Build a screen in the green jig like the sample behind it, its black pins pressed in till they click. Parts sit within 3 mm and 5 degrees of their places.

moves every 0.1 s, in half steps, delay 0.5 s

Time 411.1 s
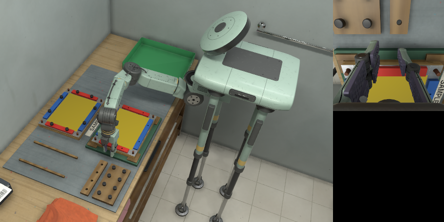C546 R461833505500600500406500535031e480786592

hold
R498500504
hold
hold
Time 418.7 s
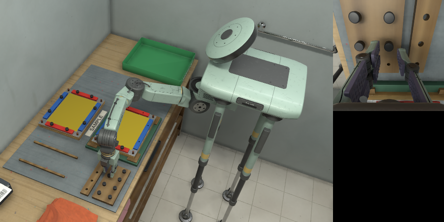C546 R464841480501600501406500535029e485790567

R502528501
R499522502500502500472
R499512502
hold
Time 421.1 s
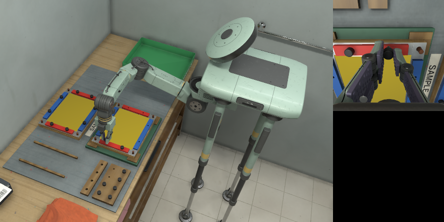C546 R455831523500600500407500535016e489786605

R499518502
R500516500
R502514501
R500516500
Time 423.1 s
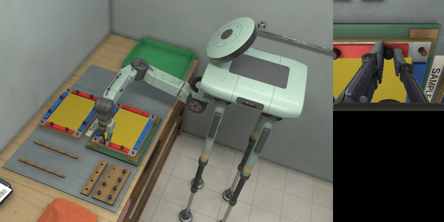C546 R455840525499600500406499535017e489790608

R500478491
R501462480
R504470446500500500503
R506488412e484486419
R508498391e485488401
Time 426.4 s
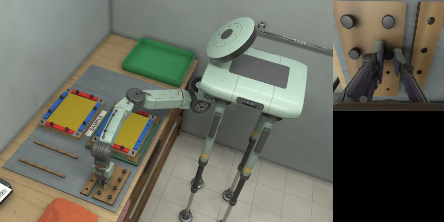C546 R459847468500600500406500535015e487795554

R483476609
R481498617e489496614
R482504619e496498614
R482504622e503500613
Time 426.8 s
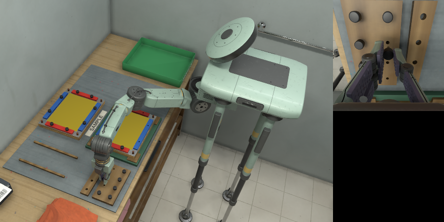C546 R459837470500600500406500535015e488790555

R480504623e510504609
R481504621e515506603
R482504619e522508600
R483504618e527508594
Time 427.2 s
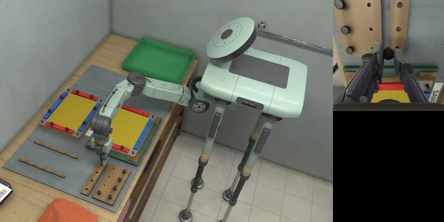C546 R455829492500600500406500535015e486785576

R482504619e531510591
R484502598e528508571
R487502575e523504551
R494502542
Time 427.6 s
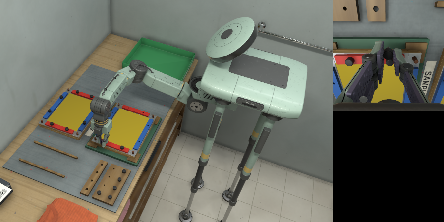C546 R451830518500600500406500535015e488786600

R498500512500500500500
hold
hold
R500510500
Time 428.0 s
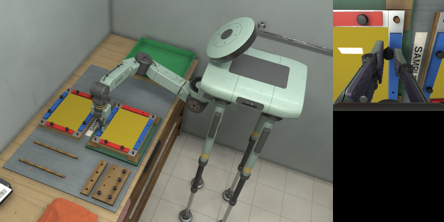C546 R448830542500600499406500535015e494788618

R501518498
R501518498
R500516500
R498516499
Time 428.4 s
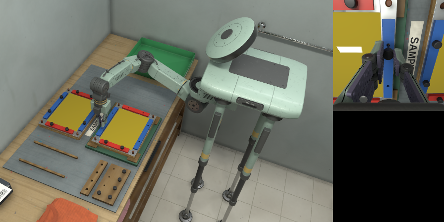C546 R447831547500600500406500535015e495788622

R498516499
R501516498
R500514500
R500516500
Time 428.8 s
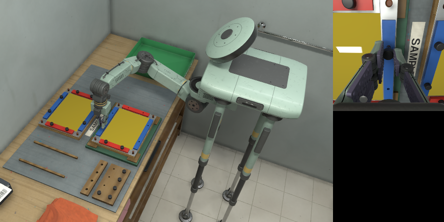C546 R447833547500600500406500535015e495789622

R500522500
R500528500
R498534499
hold
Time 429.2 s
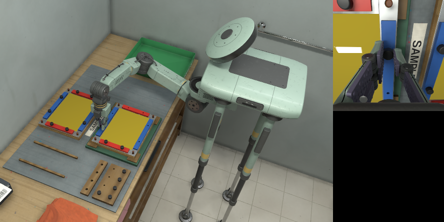C546 R447837547500600500406500535015e495791622

hold
R500522500e500500500
R500508500
R500494500
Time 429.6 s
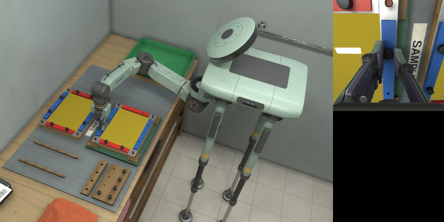C546 R447837547499600499406499535015e495792623

R501480498
R501468498
R500468500
R500482500
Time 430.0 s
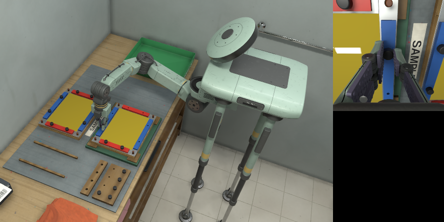C546 R447837547499600500406499535015e495791622

R500494500
hold
hold
R499508502
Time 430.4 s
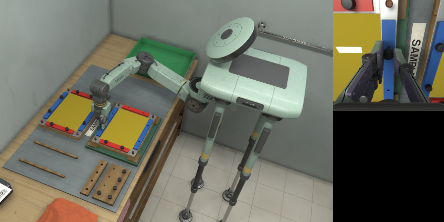C546 R447833547500600500406500535015e495789622

R499516502
R500520500
R500518500
R500516500
R500516500e501502503
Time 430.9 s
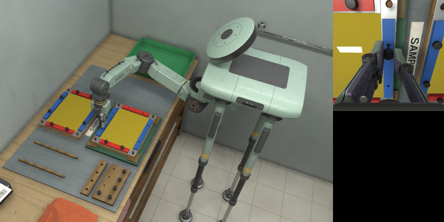C546 R447831547500600500406500535015e495788621

R500516500e501502503
R500514500e501504503
R500516500
R500522500
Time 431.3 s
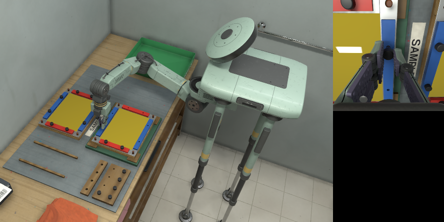C546 R447834547500600500406500535015e495790622

R500528500
R500532500
R500534500
hold
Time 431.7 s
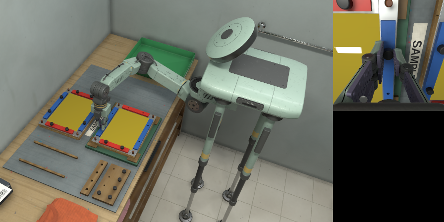C546 R447837547500600500406500535015e495791622

R498534499
hold
R498532499
R498520499
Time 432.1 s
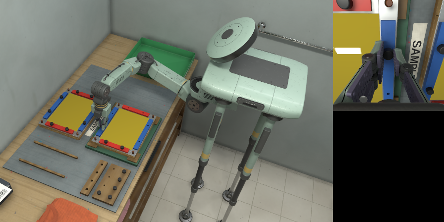C546 R447837547499600499406499535015e495791623

R498508499
R498494499
R500480500
R501468498e503478495
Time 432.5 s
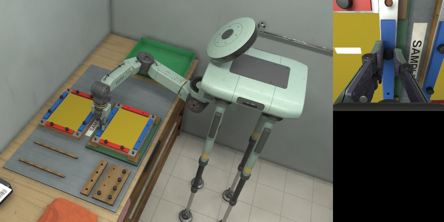C546 R447837547499600500406499535015e495791623

R501468498
R500482500
hold
hold
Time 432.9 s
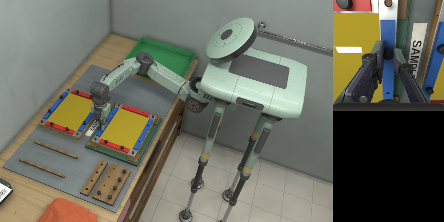C546 R447836547500600500406500535015e495791622

R500500500
hold
R500508500
R500516500
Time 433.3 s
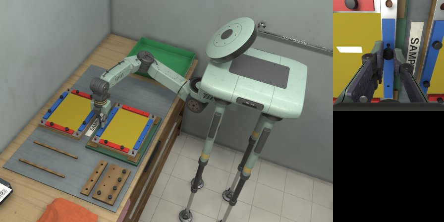C546 R447831547500600500406500535015e495788621

R500518500
R500516500
R500516500
R500516500
R500516500
R500516500
